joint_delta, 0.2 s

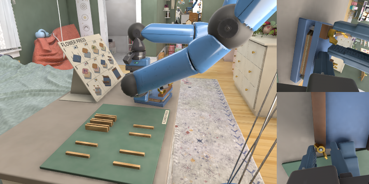R joints -12 24 69 0 -93 103, 565 -114 77, 0 0 -100, -100 2 0, 30. L joints -15 28 35 71 -69 -21, 519 -104 59, -4 -90 -43, -2 -43 90, 0. Torso joints 752. Base. Camera 354 680 362, 24 -90 -36, -97 -25 -2

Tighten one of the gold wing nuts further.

R501506513501478499500 L495512464492526487501 T499 B500500500
